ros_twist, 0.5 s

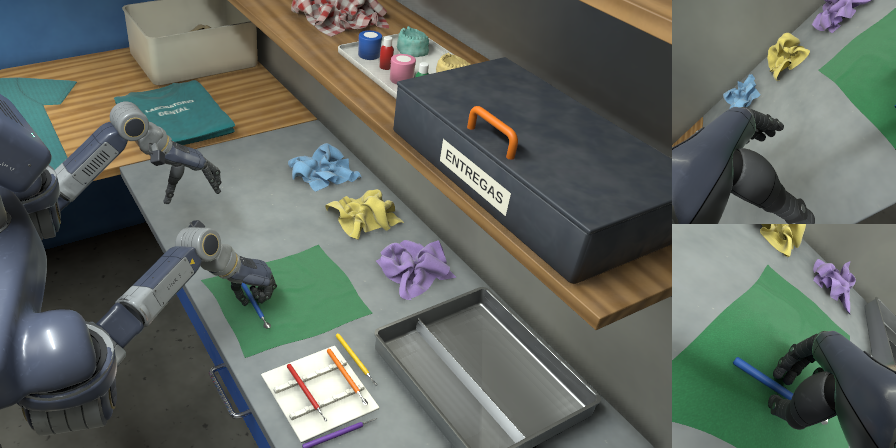R 483 205 15, 0 0 -100, 100 3 0, 19, tips 15 30 124, 24 64 125, 6 64 125, -10 40 66, -22 39 59. L 434 448 153, 0 0 -100, -100 0 0, 96, tips 15 12 123, 21 -106 124, 4 -106 125, -13 -107 122, -28 -104 102. Base. Camera 99 -885 1126, 37 69 -62, 89 -44 4

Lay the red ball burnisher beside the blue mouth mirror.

right_twist: {linear: {x: 0.000, y: -0.043, z: 0.090}, angular: {x: 0.00, y: 0.00, z: 0.00}}
right_gripper: {position: 0.020}
right_thumb: {thumb_x: 0.000, thumb_y: 0.000, thumb_z: 0.000}
right_index: {index_x: 0.000, index_y: 0.000, index_z: 0.000}
right_middle: {middle_x: 0.000, middle_y: 0.000, middle_z: 0.000}
right_ring: {ring_x: 0.000, ring_y: 0.000, ring_z: 0.000}
right_little: {little_x: 0.000, little_y: 0.000, little_z: 0.000}
left_twist: {linear: {x: 0.000, y: 0.000, z: 0.000}, angular: {x: 0.00, y: 0.00, z: 0.00}}
left_gripper: {position: 0.096}
left_thumb: {thumb_x: 0.000, thumb_y: 0.000, thumb_z: 0.000}
left_index: {index_x: 0.000, index_y: 0.000, index_z: 0.000}
left_middle: {middle_x: 0.000, middle_y: 0.000, middle_z: 0.000}
left_ring: {ring_x: 0.000, ring_y: 0.000, ring_z: 0.000}
left_little: {little_x: 0.000, little_y: 0.000, little_z: 0.000}
cmd_vel: {linear: {x: 0.000, y: 0.000}, angular: {z: 0.000}}
